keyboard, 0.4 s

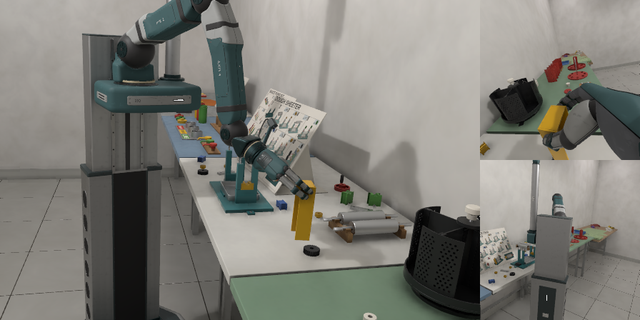R 182 355 1077, 81 58 4, 5 0 -100, 53, tips 15 12 125, 21 80 125, 4 80 125. Base. Camera 1389, 2 26 96, 100 -6 0

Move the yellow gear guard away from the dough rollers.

> a60 f28 w3 e4 x15
